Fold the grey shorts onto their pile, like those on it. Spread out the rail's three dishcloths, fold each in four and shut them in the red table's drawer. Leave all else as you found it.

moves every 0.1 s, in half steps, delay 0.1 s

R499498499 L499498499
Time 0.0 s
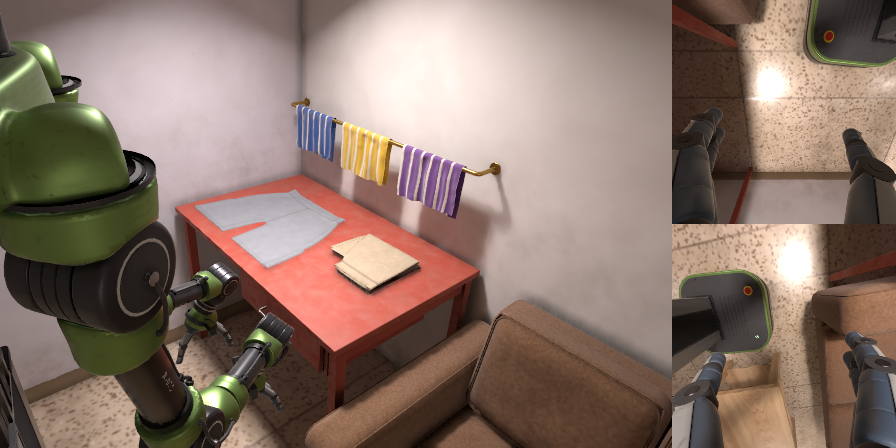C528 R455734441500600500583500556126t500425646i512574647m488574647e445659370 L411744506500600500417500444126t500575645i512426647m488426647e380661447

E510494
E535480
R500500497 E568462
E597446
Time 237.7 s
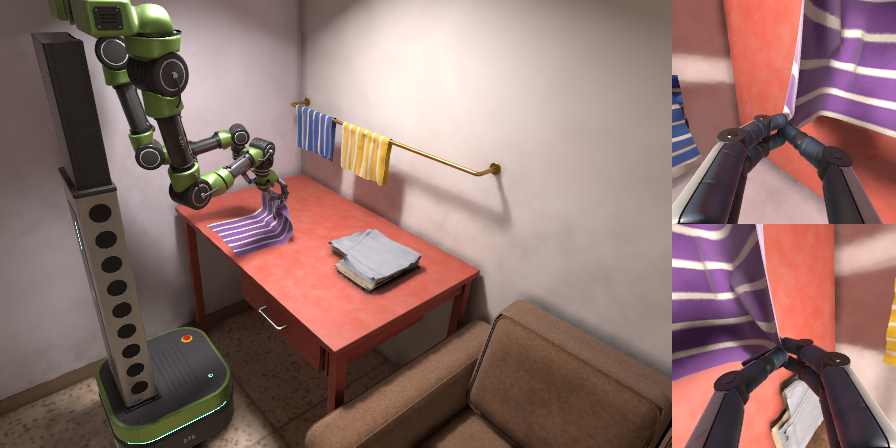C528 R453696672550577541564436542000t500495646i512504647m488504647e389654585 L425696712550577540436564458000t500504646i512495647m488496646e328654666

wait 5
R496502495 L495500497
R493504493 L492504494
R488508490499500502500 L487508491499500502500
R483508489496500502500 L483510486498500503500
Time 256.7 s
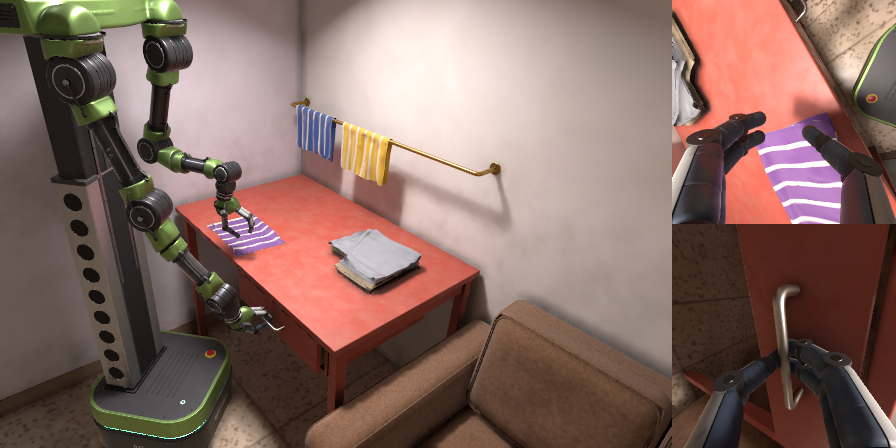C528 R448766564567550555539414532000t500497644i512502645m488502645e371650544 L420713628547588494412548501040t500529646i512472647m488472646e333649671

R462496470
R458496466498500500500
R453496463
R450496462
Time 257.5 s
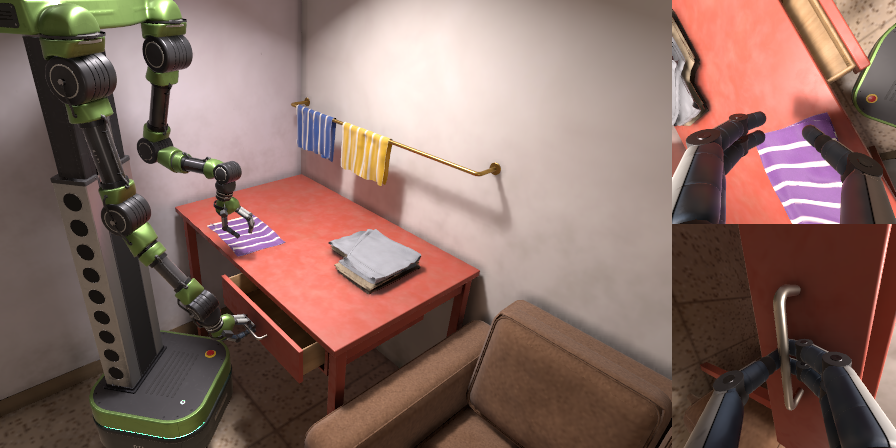C528 R435766553566552555540414533000t500497644i512502645m488502645e355654543 L420713628548588494412548501040t500529646i512472647m488472646e333649671

R450496460498502500500
R450496460
R450496460
R450496460
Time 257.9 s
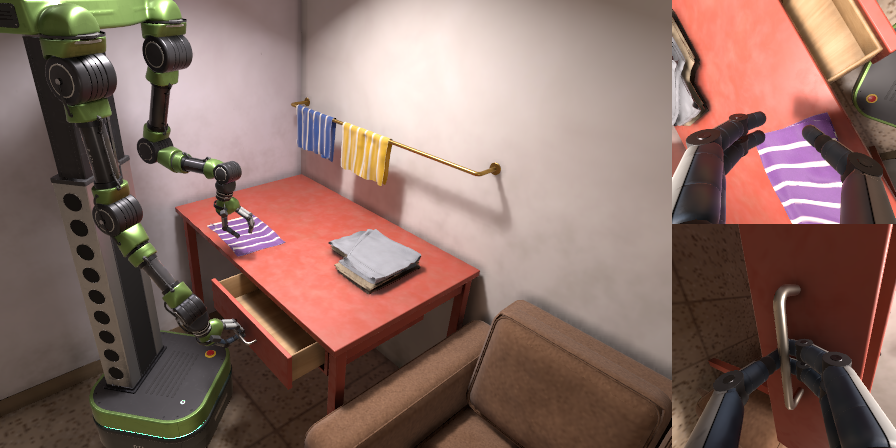C528 R427766546566552554540415533000t500497644i512502645m488502645e348654544 L420713628548588494412548501040t500529646i512472647m488472646e333649671

R450496460498500502500
R455496463
R458496466
R462496470
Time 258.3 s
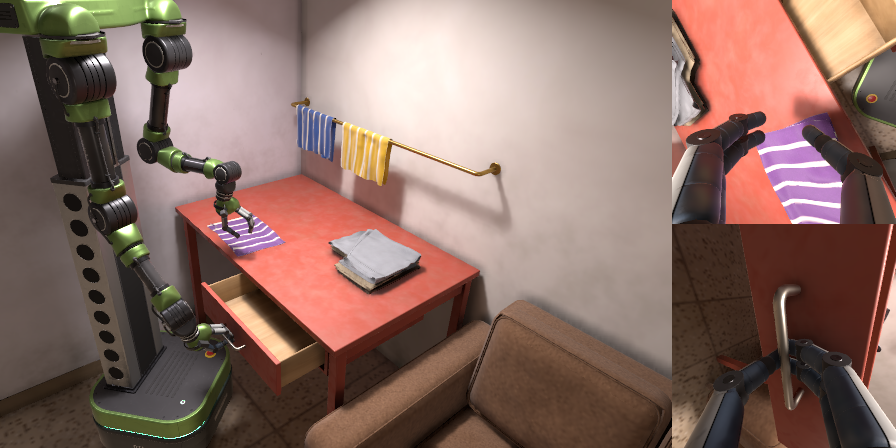C528 R419766540565553554541415534000t500497644i512502645m488502645e344655546 L420713628548588494412548501040t500529646i512472647m488472646e333649671

R465496473
R472496478498500500500
R475496481
R480496484
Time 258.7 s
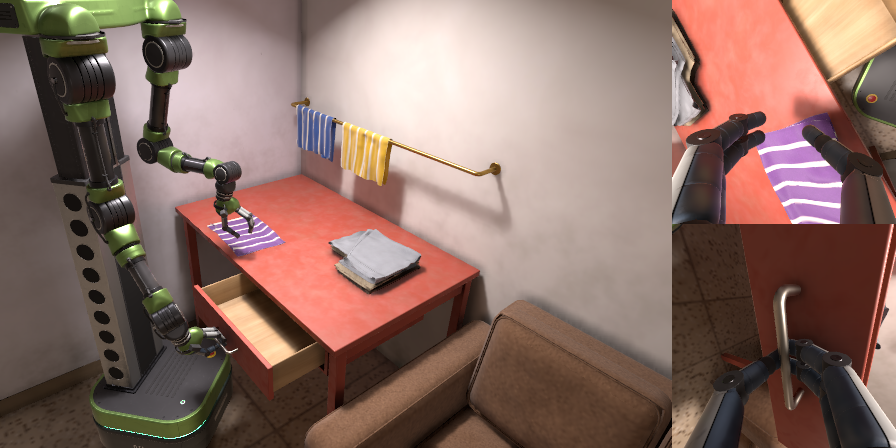C528 R414766536565554554541416534000t500497644i512502645m488502645e342655547 L420713628548588494412548501040t500529646i512472647m488472646e333649671

R485496487
R490496492
hold
hold
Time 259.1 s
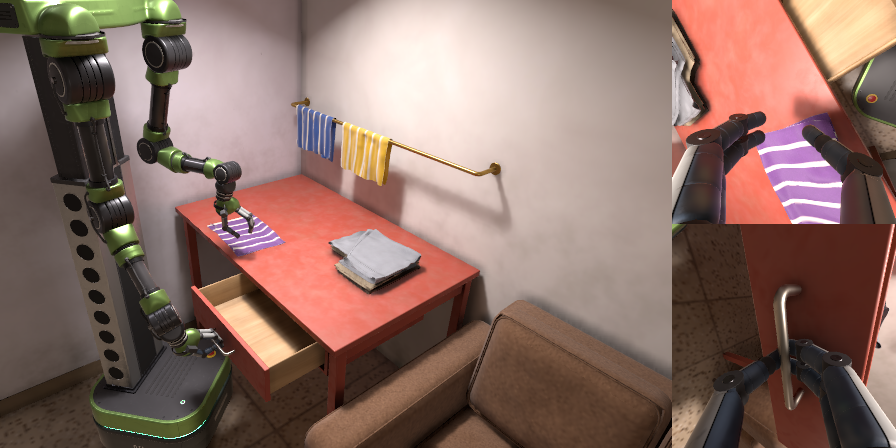C528 R413766535565554554542416534000t500497644i512502645m488502645e342655547 L420713628548588494412548501040t500529646i512472647m488472646e333649670

R492496494
R488496490
R483496487
R480496484
R475496481
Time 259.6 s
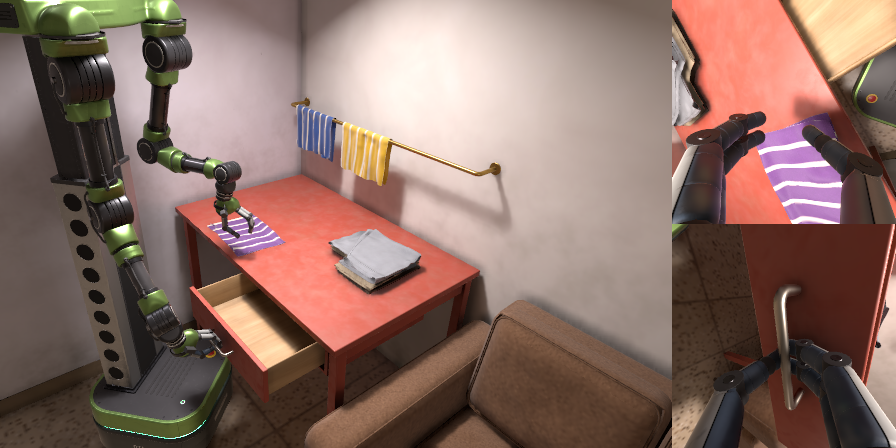C528 R411766533565554554542416534000t500497644i512502645m488502645e342655547 L420713628548588494412548501040t500529646i512472647m488472646e333649670

R470496476
R468496474
R467496473
R468496474
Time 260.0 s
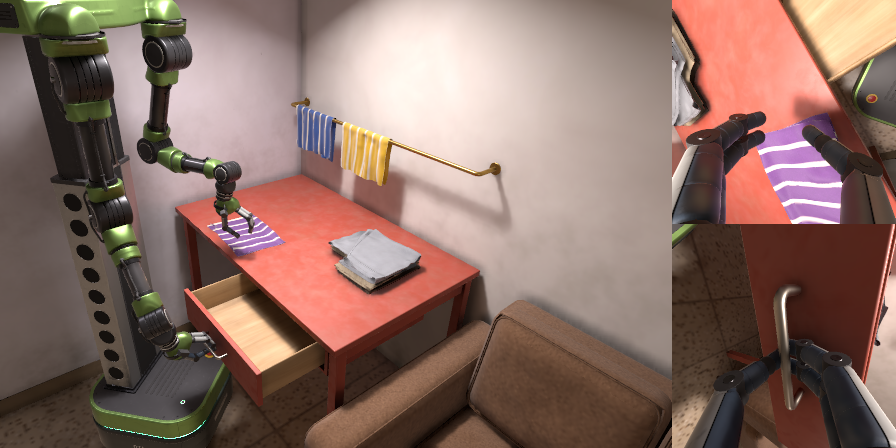C528 R407766530565554554541416534000t500497644i512502645m488502645e342655548 L420713628547588494412548501040t500529646i512472647m488472646e333649670

R468496474
R468496474
R467496473
R467496473
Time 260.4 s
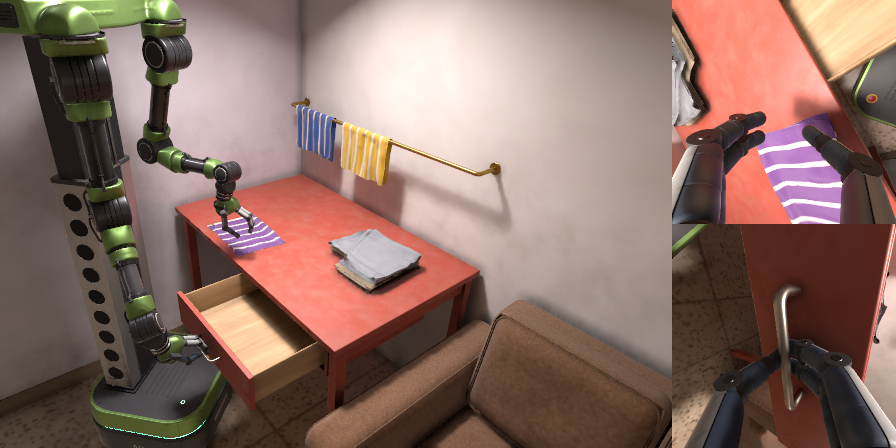C528 R402766526565554554541416534000t500497644i512502645m488502645e342655548 L420713628548588494412548501040t500529646i512472647m488472646e333649670

R468496474
R468496474
R468496474
R470496476
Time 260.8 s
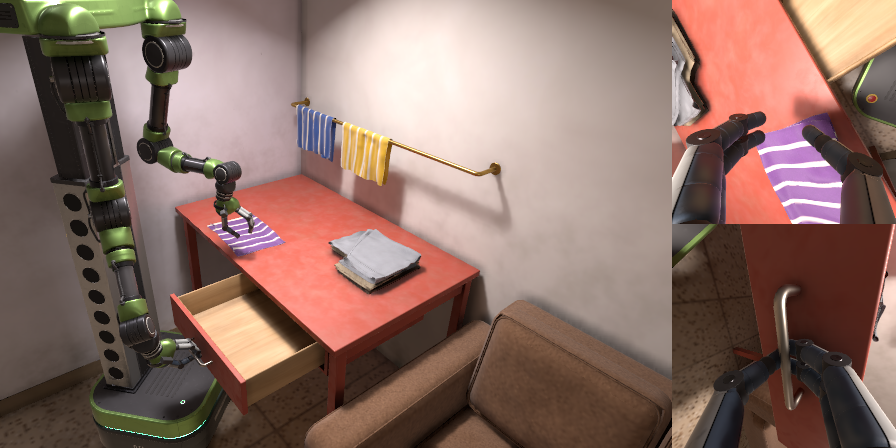C528 R397766522565554554541416534000t500497644i512502645m488502645e342655547 L420713628548588494412548501040t500529646i512472647m488472646e333649670

R475496479
R480496484
R485496487
hold
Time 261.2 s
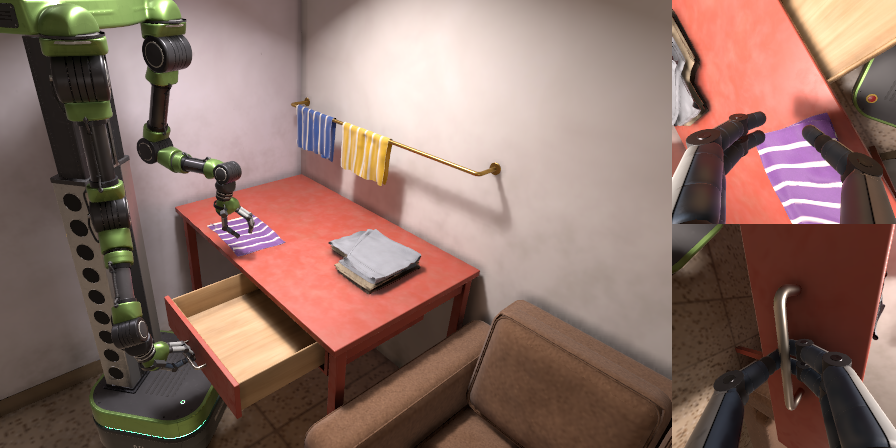C528 R394766519565554554541416534000t500497644i512502645m488502645e343655546 L420713627548588494412548501040t500529646i512472647m488472646e333649670

R492496494
hold
hold
R490496492
R485496487
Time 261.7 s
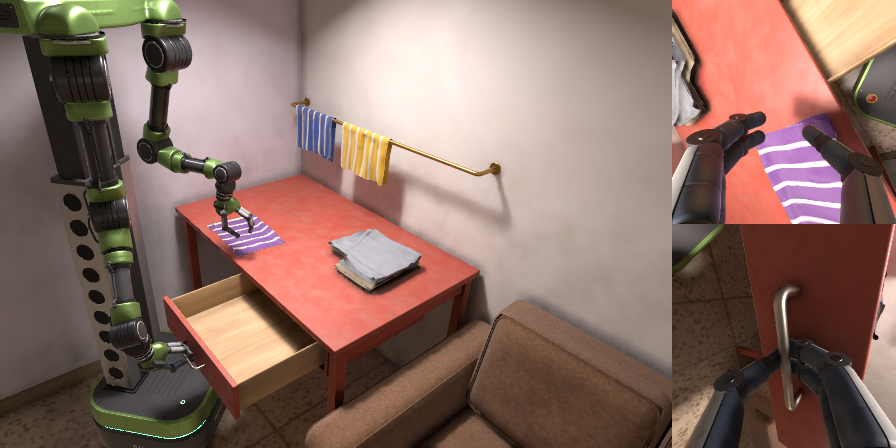C528 R393766519565554554541416534000t500497644i512502645m488502645e343655545 L420713627548588495412548501040t500529646i512472647m488472646e333649670

R480496482
R478496482
R478496482
R480496482
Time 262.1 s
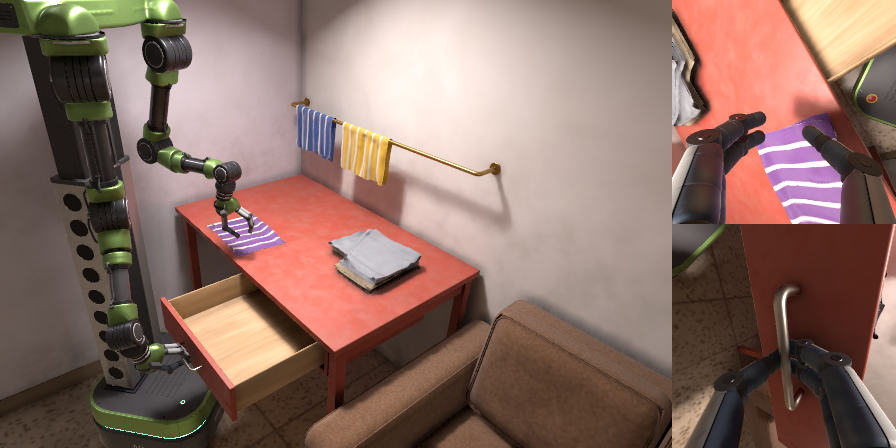C528 R391766517565554554541416534000t500497644i512502645m488502645e343655545 L420713628548588494412548501040t500529646i512472647m488472646e333649670

R480496482
R480496484
R485496487
hold
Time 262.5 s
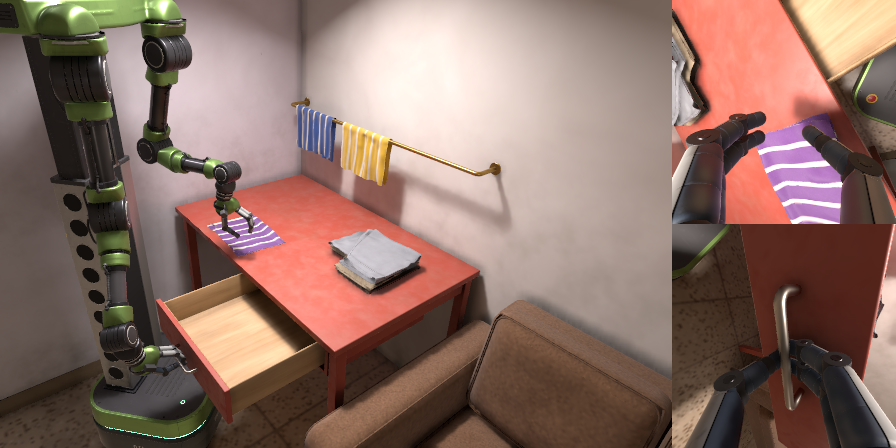C528 R388766515565554554541416534000t500497644i512502645m488502645e343655543 L420713627548588494412548501040t500529646i512472647m488472646e333649670

hold
R495496495
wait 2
R490496492
R485496487
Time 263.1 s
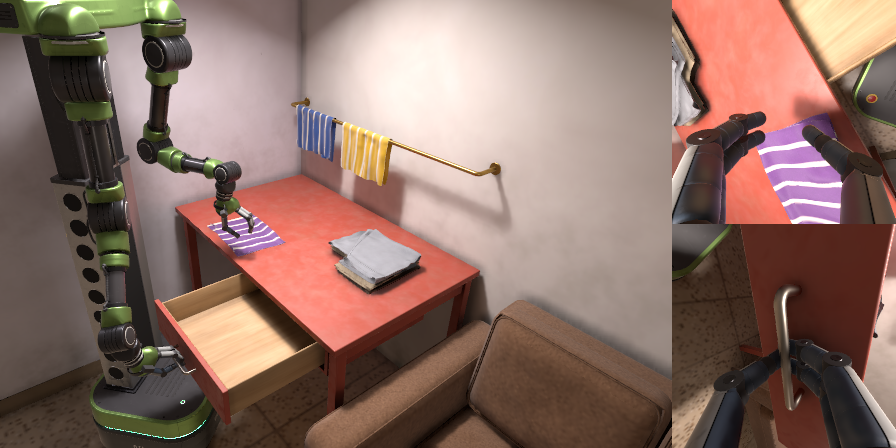C528 R387766514565554554541416534000t500497644i512502645m488502645e343655543 L420713627548588495412548501040t500529646i512472647m488472646e333649670

R480496484
R480496482
R480496482
R480496484
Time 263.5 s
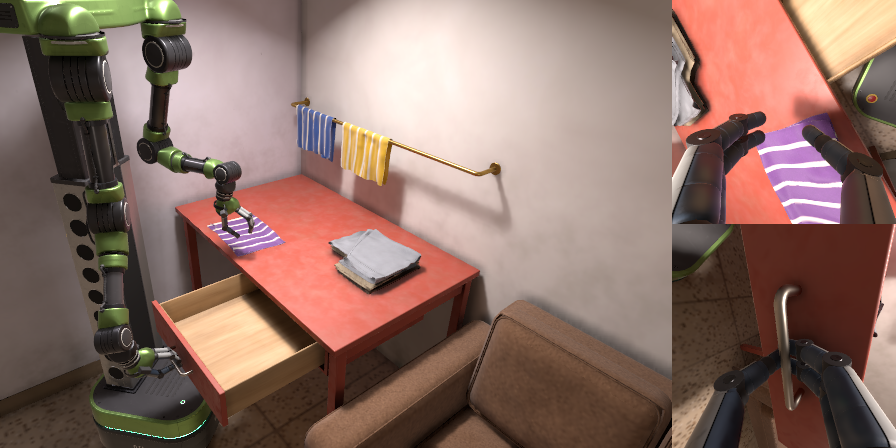C528 R385766512565554554541416534000t500497644i512502645m488502645e343655542 L420713627548588494412548501040t500529646i512472647m488472646e333649670

R480496484
R480496484
hold
hold
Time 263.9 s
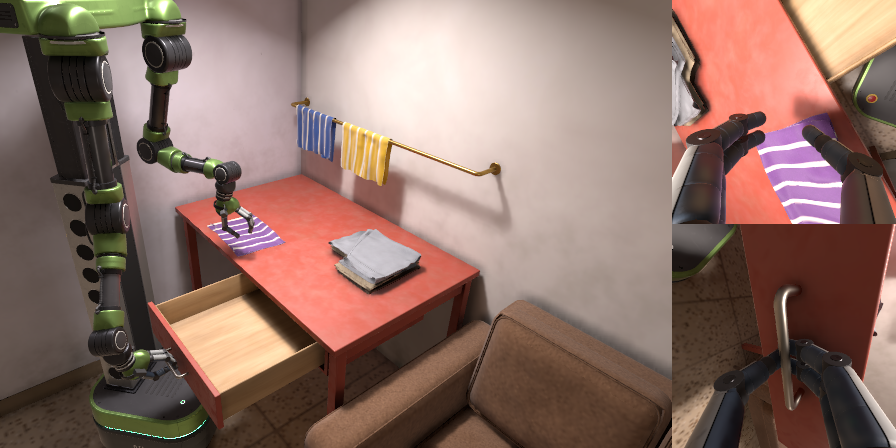C528 R383766510565553554541415534000t500497644i512503645m488502646e344654540 L420713627548588495412548501040t500529646i512472647m488472646e333649670

R490494490i500485492m500483491
hold
hold
R495496495t500514492i500488494m500487493
R498496498t500505498i500496498m500495498
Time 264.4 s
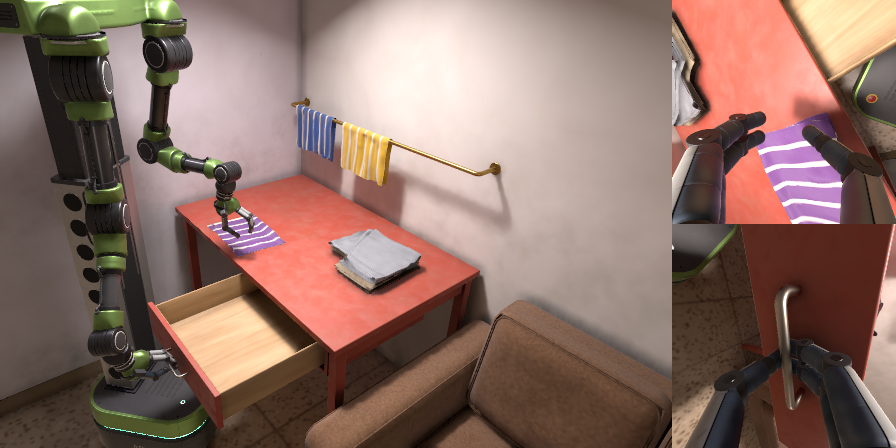C528 R383766510565554554542416534000t500498644i512503645m488503646e344654540 L420713628547588494412548501040t500529646i512472647m488472646e333649671

R498496500t500499500i500501500m500501500
Rt500498500i500502500m500502500
Rt500497500i500503500m500503500
R495498497t500488500i500511500m500511500
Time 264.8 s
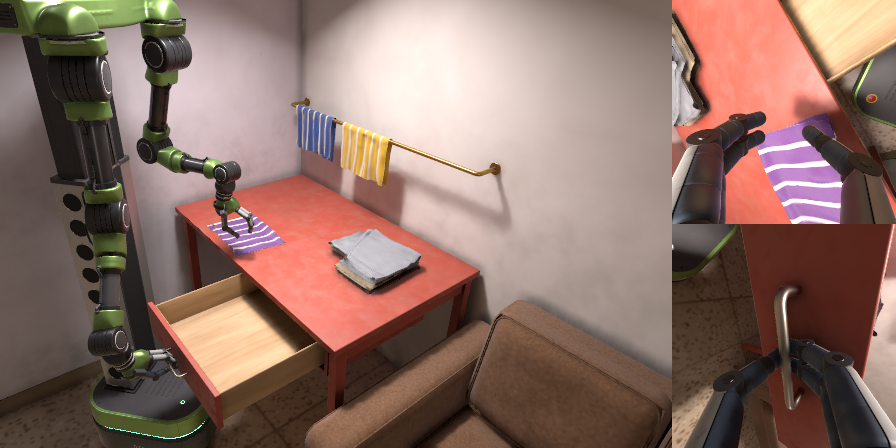C528 R383766510565554554541416534000t500495644i512505646m488504646e343654540 L420712627548588494412548501040t500529646i512472647m488472646e333649670

R495496497t500483500i500516501m500515500
R495494495t500493501i500506501m500506500
R488490492t500493501i500508501m500508501
R481484488i500503500m500504500
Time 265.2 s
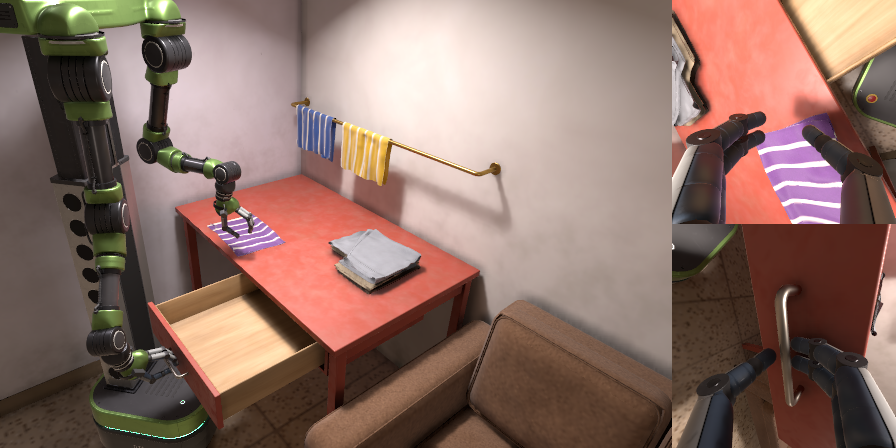C528 R382765510565554554541416534017t500482645i512517646m488516646e343654540 L420712627548588494412548501040t500529646i512472647m488472646e333649670

R476480483
R475480481
R475480481m500501500
R478482482
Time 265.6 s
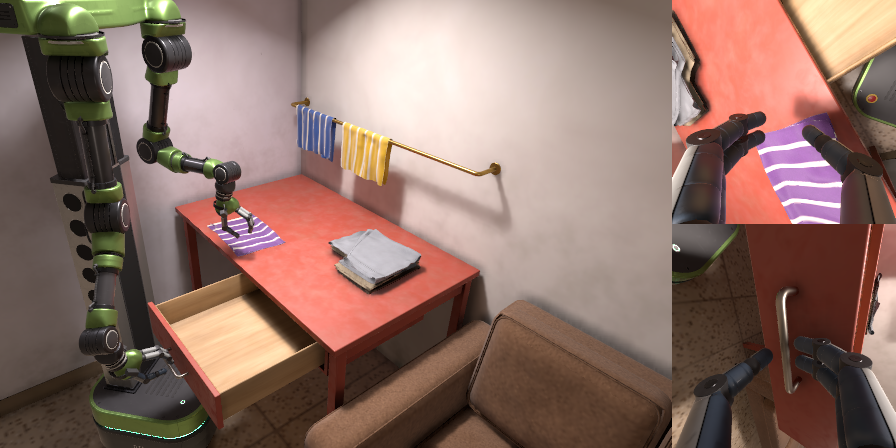C528 R378762506565554553541416534024t500479646i512520646m488519646e343655542 L420712627548588495412548501040t500529646i512472647m488472646e333649670

R483486487
hold
hold
R500498500
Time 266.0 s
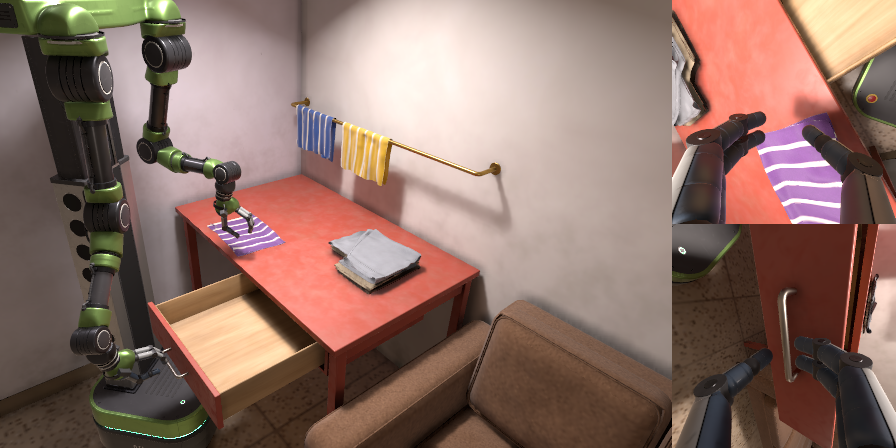C528 R376760504565554554541416534024t500479646i512520646m488520646e343655542 L420712627548588495412548501040t500529646i512472647m488472646e333649670

hold
Rt500496500i500505500m500505500
R500490500498504502500t500492500i500508500m500508500 L498500498500498500500
R500478500499508504500 L497500497498494502500
R501460504497514507500m500505500 L494500493497490503500
R499444506496520509500 L494500491497486505500
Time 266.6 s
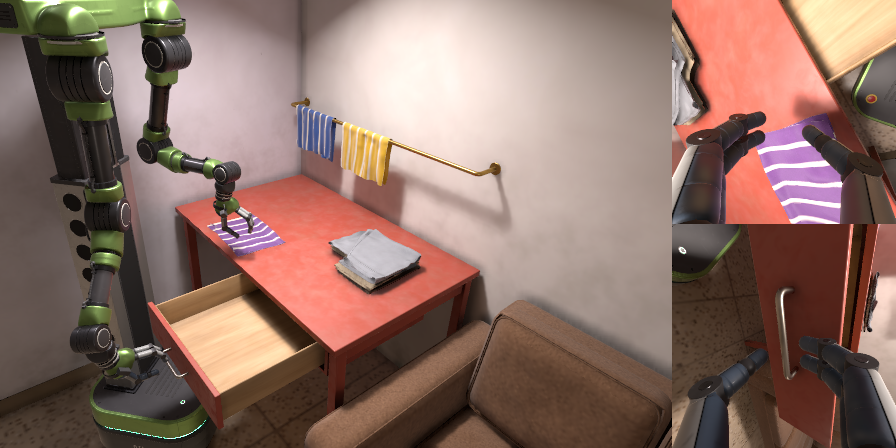C528 R376758504566555552543416534036t500473646i512526646m488526646e342655544 L420713627547588495412547499040t500529646i512472647m488472646e333649671

R502426508494526510500 L491500488495482507500
R504414509492532512500 L490500484495478507500
R507412511491536514500 L488500482494474510500
R507418511491536516500 L487500478494472510500
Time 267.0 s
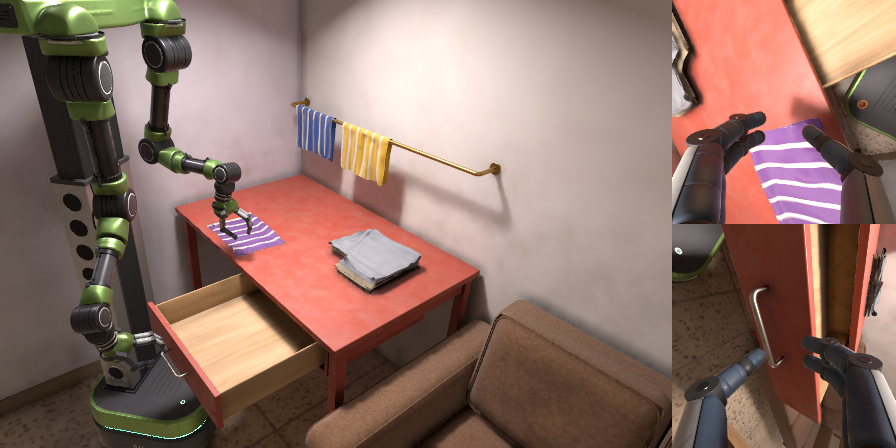C528 R376745505569562538555422529040t500471646i512528646m488528647e340653565 L418713624544590498411544487040t500529646i512472647m488472646e335650671

R508432510493538516500 L486502476492470510500
R513446511497538515500 L486502476492470510500
R516458515499538515500 L486502476492468510500
R518466518501536514500 L486500476492468510500
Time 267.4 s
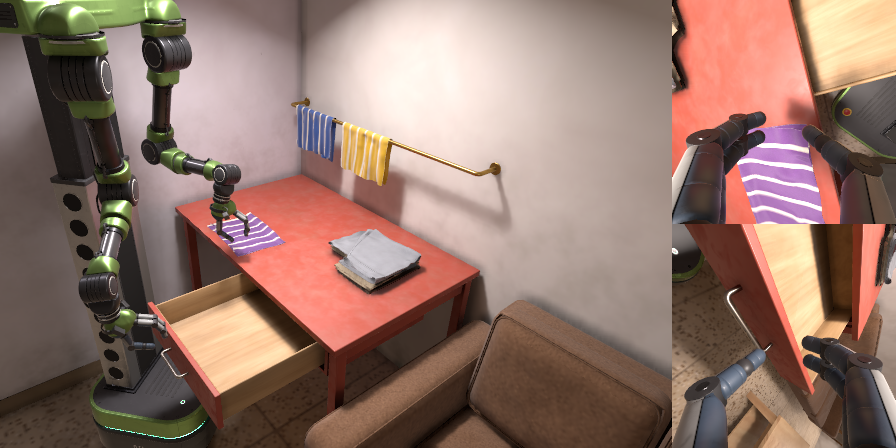C528 R378734506568570521567428519040t500471646i512528646m488528647e337650576 L416713621539592502412538471040t500529646i512472647m488472646e337650671

R517476519503530512500 L486500476492470512500
R511486514 L487500478494472510500
R505496505503508503500 L491500486495480507500
hold
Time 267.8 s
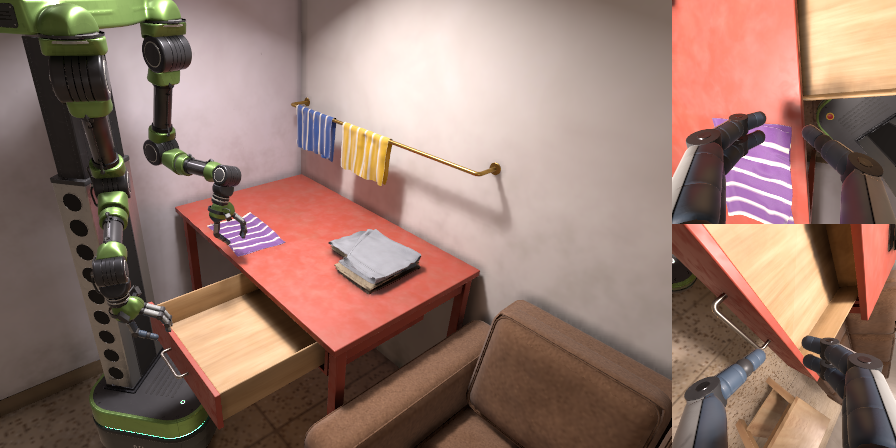C528 R381730509565575509575434505040t500471646i512528646m488528647e330647581 L414713617532595505418530452040t500529646i512472647m488472646e339651671

R500500500
L500500498
hold
hold
B501500505
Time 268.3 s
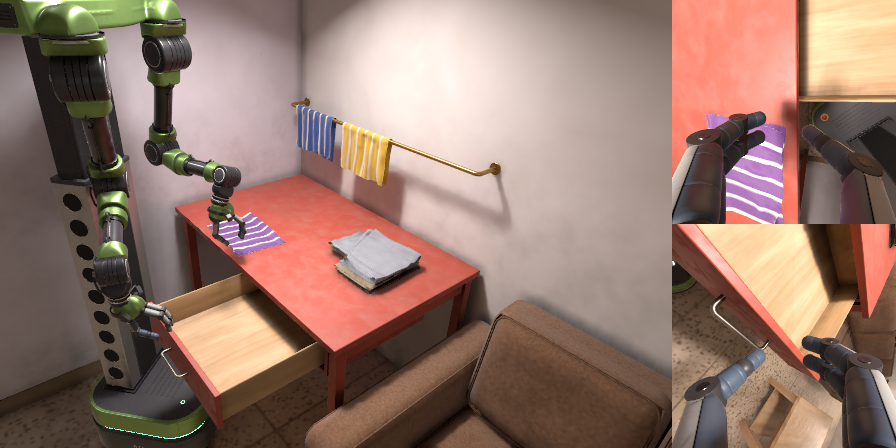C528 R381730509565575509575434504040t500471646i512528646m488528647e330648581 L413713616531595505419529450040t500529646i512472647m488472646e339651670

B502501515
B503502528
B504502539
B505503549
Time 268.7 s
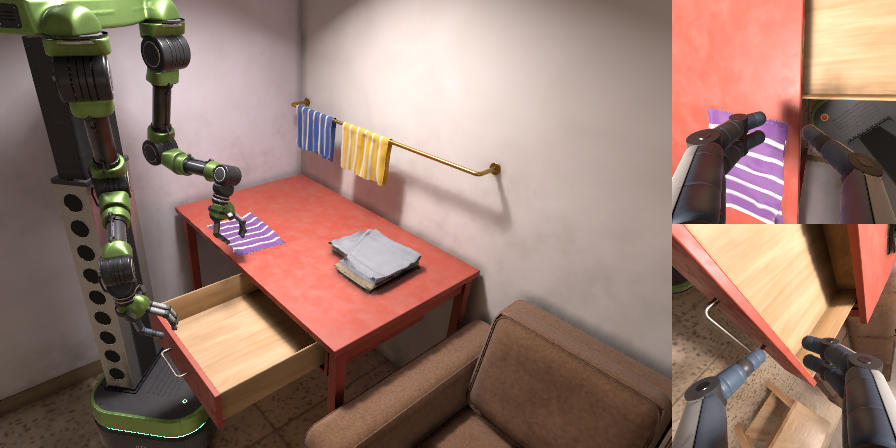C528 R385730511565575512575434507040t500471646i512528646m488528647e332648581 L413713620531595507421529446040t500529646i512472647m488472646e337651671

B506504557
B507504565
B508504571
B509505576
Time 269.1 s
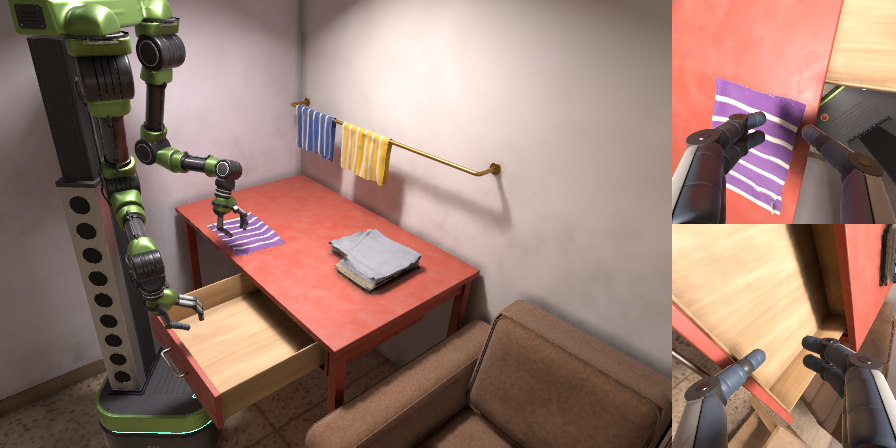C528 R403730523562575522573434520040t500471646i512528646m488528647e338648583 L412713634529595511431529434040t500529646i512472647m488472646e329651672

B509505579
B509505580
B508505579
B508505577
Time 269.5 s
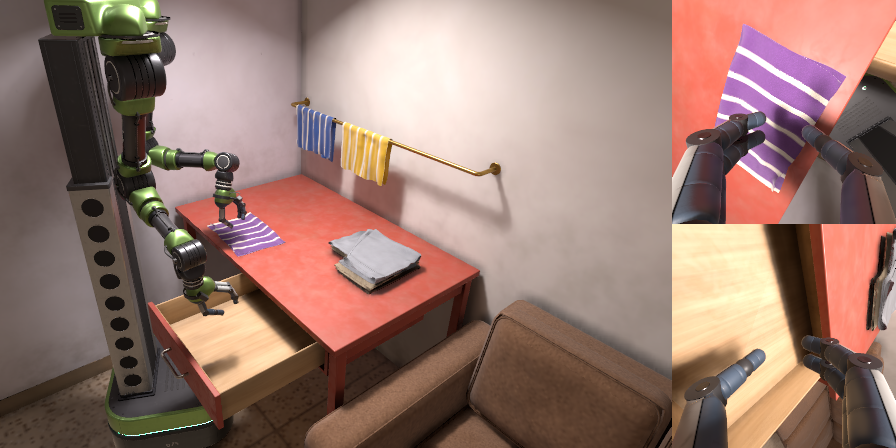C528 R424730543555575536566434536040t500471646i512528646m488528647e347648586 L408713653526595518448529420040t500529646i512472647m488472646e318651671

B508505573
B507504566
B506504559
B506503550
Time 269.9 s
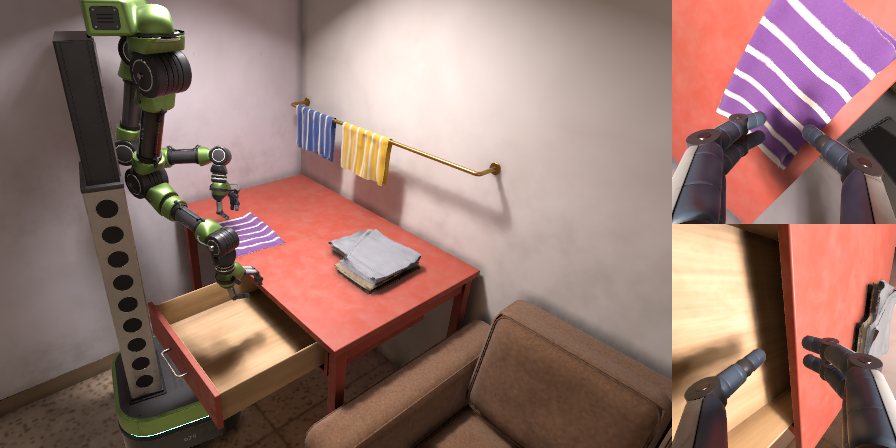C528 R439730566546575547557434549040t500471646i512528646m488528647e354648592 L399713670521595523466529410040t500529646i512472647m488472646e307651668

B505502540
B503502530
B502501519
hold
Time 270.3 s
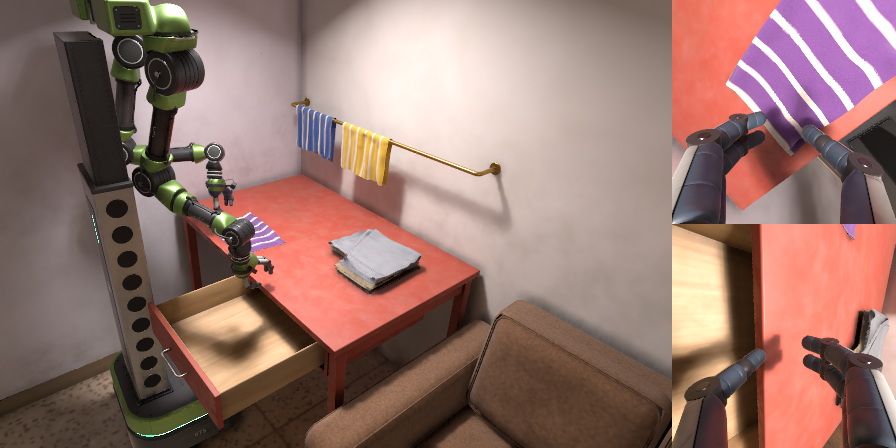C528 R445730580540575552550434556040t500471646i512528646m488528647e358648595 L392714679518595525478529407040t500529646i512472647m488472646e301651665

hold
R502498497 B500500500
R514494493501500498500 L499500497500498500500
R531486485500500496500 L500502496497496501500
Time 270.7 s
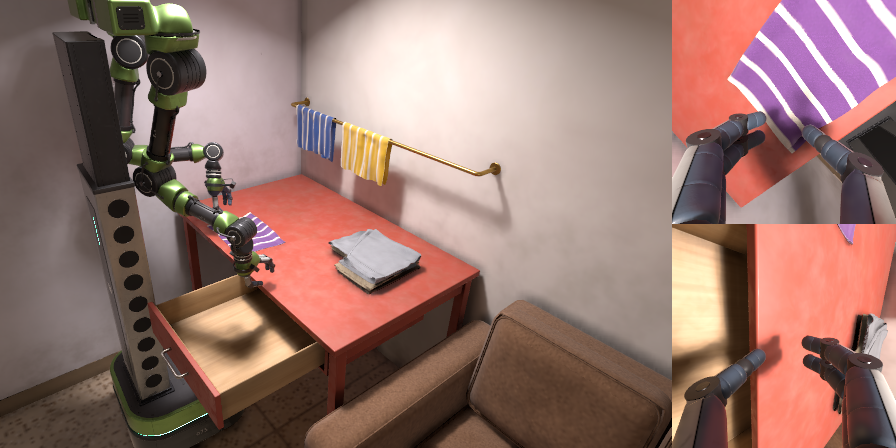C528 R445730582539575553550434557040t500471646i512528646m488528647e358648596 L392713680518595526479529407040t500529646i512472647m488472646e301651665

R560474477500502493500 L502504494497492501500
R583462471498506492500 L502504489494488501500
R601454477499510490500 L503506485494484501500
R605454489503514492500 L504508483492480502500
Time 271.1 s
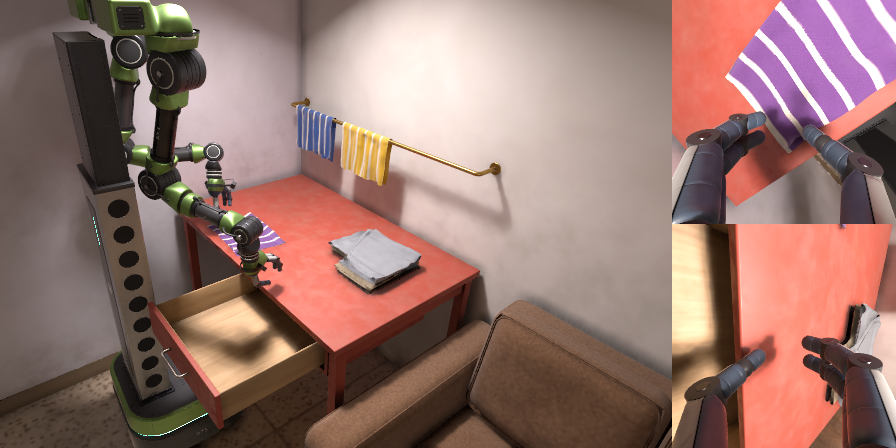C528 R455726578542574552548433556040t500471646i512528646m488528647e364650593 L392714679516595525483527405040t500529646i512472647m488472646e301651665

R599458524508516495500 L503510481492476502500
R589466558510518499500 L503510481490474501500
R573472590512520503500 L504510479490474501500
R558478605511522505500 L504510479490474501500
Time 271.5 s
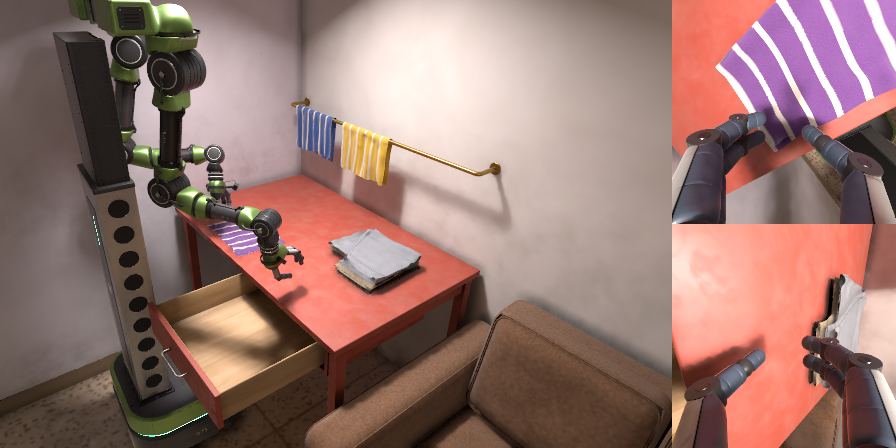C528 R474718583550571550552429548040t500471646i512528646m488528647e374653585 L393716675512597521498522402040t500529646i512472647m488472646e302651666

R549482613513524506500 L503510478490474501500
R542484615512526508500 L503510478489474502500
R541482617515528507500 L503510478489474502500
R535482618516532508500 L504510479489474502500
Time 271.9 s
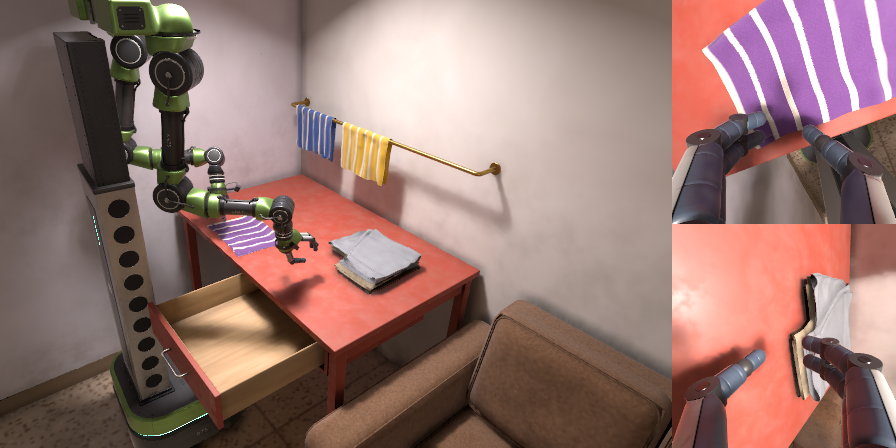C528 R484715602555570546561429535040t500471646i512528646m488528647e379654580 L393718671507598517514516402040t500529646i512472647m488472646e302651667

R528484618518536509500 L504510479490474501500
R518488619518538512500 L504510479490474501500
R506492616518540516500 L503510478490474501500
R495496611517540518500 L503510478490474501500
